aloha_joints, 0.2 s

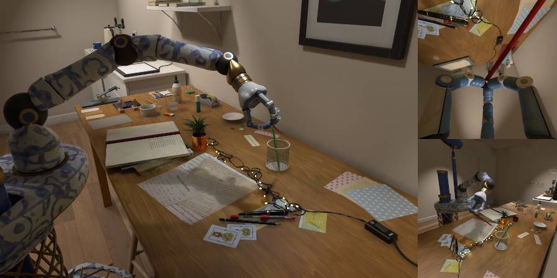R joints 39 61 -49 58 -10 46 32, 247 -689 1000, -47 -66 -59, 29 -74 61, 4, tips 0 -14 132, 6 5 132, -7 5 133. Torso joints 499. Camera -615 -768 1349, 87 28 -42, 29 -96 -4
[0.672, 1.068, -0.849, 1.020, -0.180, 0.805, 0.560, 0.03, 0.000, -0.014, 0.132, 0.006, 0.005, 0.132, -0.007, 0.005, 0.133, 0.499]

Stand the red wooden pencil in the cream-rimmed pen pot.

[0.589, 1.073, -0.899, 1.096, -0.285, 0.653, 0.499, 0.00, 0.000, -0.009, 0.130, 0.001, 0.001, 0.127, -0.001, 0.001, 0.128, 0.499]
